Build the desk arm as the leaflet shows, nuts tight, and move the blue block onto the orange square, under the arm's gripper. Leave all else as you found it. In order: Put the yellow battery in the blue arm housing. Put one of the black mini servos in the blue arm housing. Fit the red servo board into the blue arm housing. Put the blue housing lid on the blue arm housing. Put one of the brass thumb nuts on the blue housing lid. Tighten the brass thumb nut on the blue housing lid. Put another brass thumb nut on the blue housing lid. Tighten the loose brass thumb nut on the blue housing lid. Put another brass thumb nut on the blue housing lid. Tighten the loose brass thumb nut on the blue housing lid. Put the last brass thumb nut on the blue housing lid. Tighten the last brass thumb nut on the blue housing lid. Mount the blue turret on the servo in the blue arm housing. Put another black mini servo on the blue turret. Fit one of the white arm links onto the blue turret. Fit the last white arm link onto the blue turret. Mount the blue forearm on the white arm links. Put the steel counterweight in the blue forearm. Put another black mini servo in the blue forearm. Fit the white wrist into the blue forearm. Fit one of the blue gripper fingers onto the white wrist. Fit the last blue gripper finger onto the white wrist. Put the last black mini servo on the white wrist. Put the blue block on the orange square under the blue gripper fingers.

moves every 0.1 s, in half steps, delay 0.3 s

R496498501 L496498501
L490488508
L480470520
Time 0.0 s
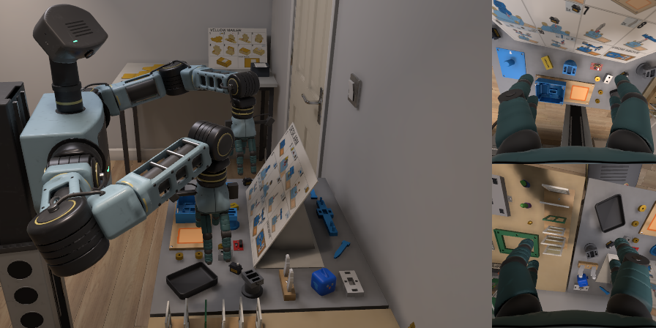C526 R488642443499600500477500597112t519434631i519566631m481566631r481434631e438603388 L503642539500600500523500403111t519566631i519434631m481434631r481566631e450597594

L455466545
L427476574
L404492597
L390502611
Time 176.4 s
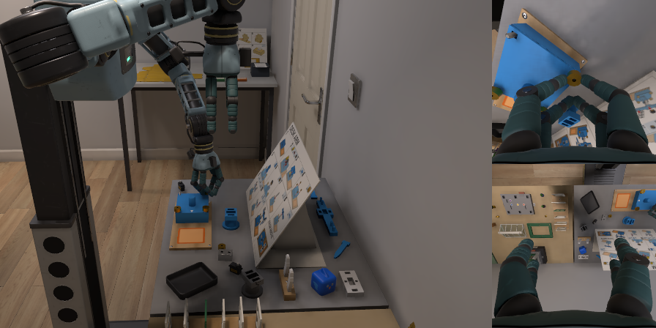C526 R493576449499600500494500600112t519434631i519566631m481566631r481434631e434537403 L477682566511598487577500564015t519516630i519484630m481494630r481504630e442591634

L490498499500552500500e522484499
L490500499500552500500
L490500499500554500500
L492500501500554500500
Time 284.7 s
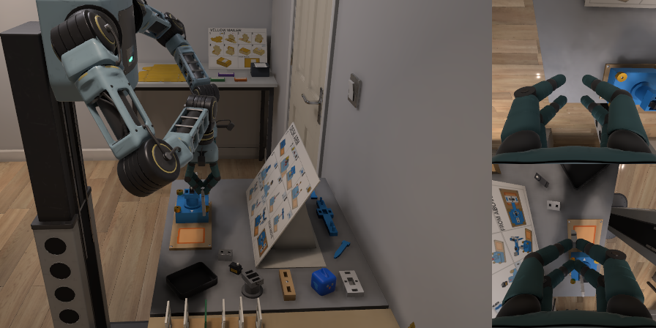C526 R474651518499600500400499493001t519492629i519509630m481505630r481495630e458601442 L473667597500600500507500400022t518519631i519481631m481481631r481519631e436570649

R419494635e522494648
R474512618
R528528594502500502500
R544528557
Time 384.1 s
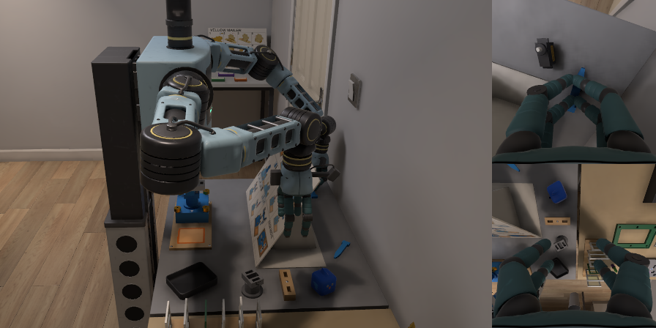C526 R531639455500600500508500400063t519460630i519539631m481539630r481460631e475578404 L564693600488599495590514540000t518504631i519493632m481495631r481506630e517592632

L494504524500450500500e489494513
L494502524500450500500
L494502524500450502500
L494502524500450502500
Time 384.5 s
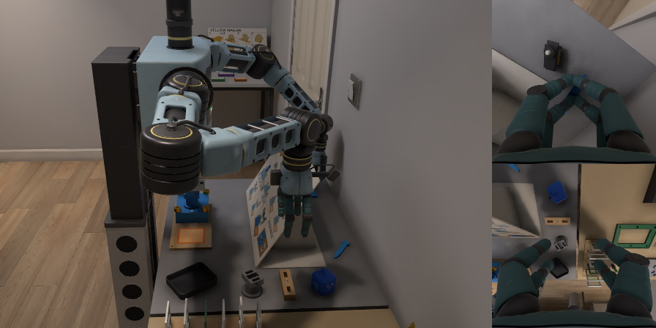C526 R531639455500600500508500400063t519460630i519539631m481539630r481460631e475578404 L564693603489599491577514562000t518504631i519493632m481496631r481507630e515592635

L494502524500450500500
L495502522500452500500
L495502522500452500500t500493497i500512494m500510495r500492497
L495502522500452500500t500497499i500507497m500505498r500497499
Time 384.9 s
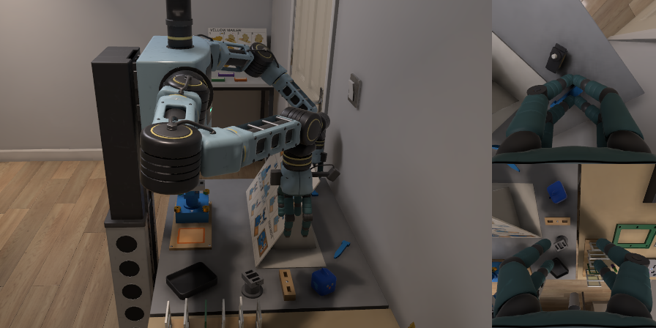C526 R531639455500600500508500400063t519460630i519539631m481539630r481460631e475578404 L564693606491599489561514578000t518504631i519493632m481496631r481507630e513591636

L495502522500450500500t500498499m500504498
L494502524500450500500i500506497r500497498
L494502524500450502500
L494502524500450502500t500497498
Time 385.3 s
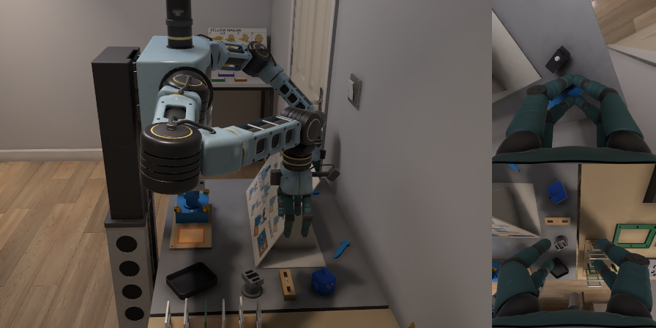C526 R531639455500600500508500400063t519460630i519539631m481539630r481460631e475578404 L563693610495599487536514592000t518505631i519493632m481495631r481508631e510590640

L495502522500452502500
L495502516502466500500
L495500510502480500500t500498499i500505497r500497499
L496492504
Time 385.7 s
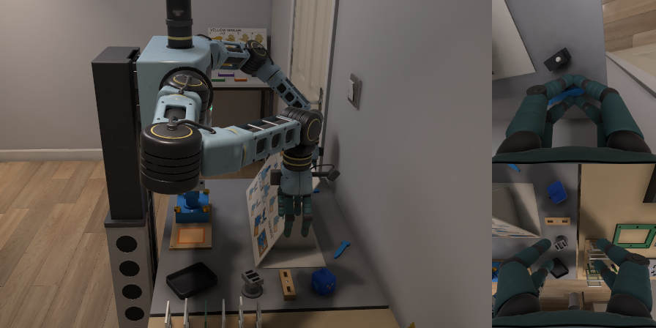C526 R531639455500600500508500400063t519460630i519539631m481539630r481460631e475578404 L563693613499599486511514598000t518506631i519493632m481495631r481508630e508590642

L498482502m500504498
L498482500
L498486500
hold
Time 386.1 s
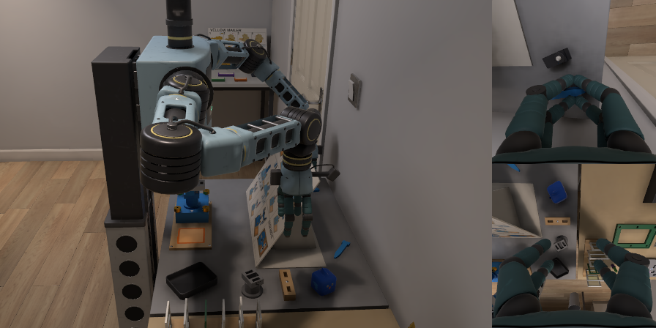C526 R531639456500600500508500400063t519460630i519539631m481539630r481460631e475578404 L563693614500599486499514599000t518506631i519493631m481495631r481508630e507589643

hold
hold
Lt500498499i500504498
Lt500502499i500500499m500500499r500500499
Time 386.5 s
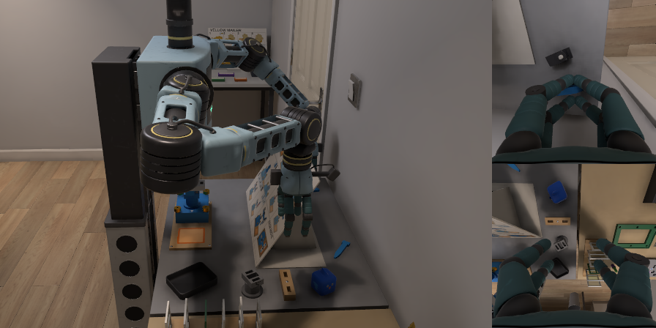C526 R531639456500600500508500400063t519460630i519539631m481539630r481460631e475578404 L563691614500599486499514599000t518506631i519493631m481495631r481508630e507588643

Lt500509500i500493500m500492500r500506500
Lt500513500i500488500m500488500r500509500
Lt500510501r500508501
Li500494500
Lt500501500
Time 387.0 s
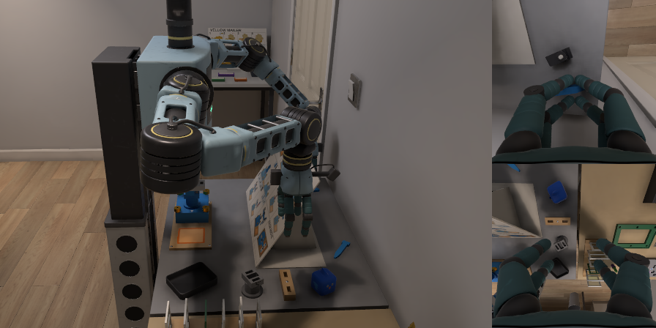C526 R531639456500600500508500400063t519460630i519539631m481539630r481460631e475578404 L563691614500599486499514599004t518511631i519490631m481492631r481511630e507588643

Lt500499500
Li500501500
Lr500499500
hold
Lm500501500
Lt500499500i500501500
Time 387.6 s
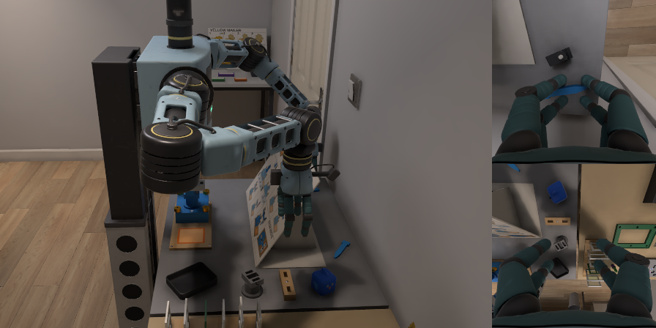C526 R531639456500600500508500400063t519460630i519539631m481539630r481460631e475578404 L563691614500599486499514599018t518517631i519483631m481483631r481516631e507588643

L498496500500502500500t500506500i500494500m500494500r500507500
L498476500500510500500t500509500i500491500m500491500r500509500
L498456500502524500500i500492500
L502448496504552498500r500505500e502472502
L505456492508580499500e515476491
L509476485510598497500
L511494479510608495500
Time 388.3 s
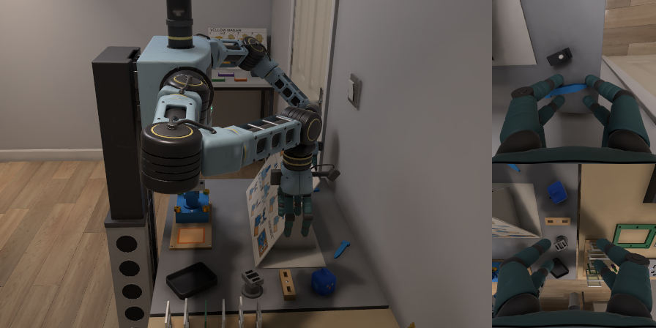C526 R531639456500600500508500400063t519460630i519539631m481539630r481460631e475578404 L563687614499599487506513599033t518525631i519476631m481476631r481524631e506586644

L514508477511610493500
L512518477509612493500
L511522479509612491500
L509524483507606490500
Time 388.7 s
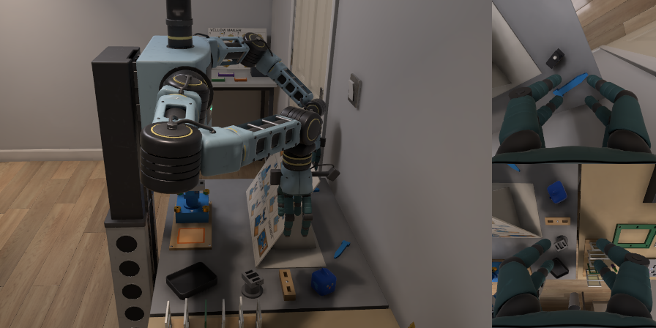C526 R531639456500600500508500400063t519460630i519539631m481539630r481460631e475578404 L564684612496600493553508584035t518526631i519475631m481475631r481525631e510584641

L505518486505578492500
L503510492502546494500
hold
hold
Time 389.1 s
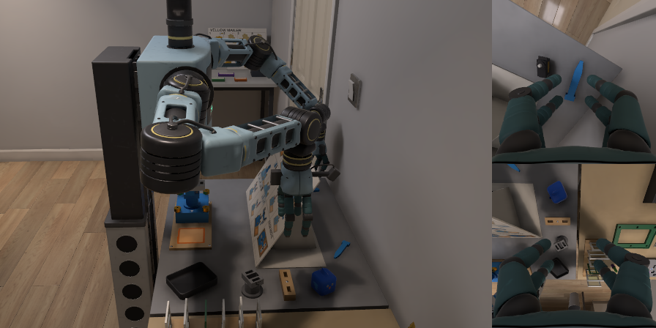C526 R531639456500600500508500400063t519460630i519539631m481539630r481460631e475578404 L566687610498600499589503546035t518526631i519475631m481475631r481525631e512586638

hold
hold
hold
L498516502t500495500i500505500m500504500r500495500
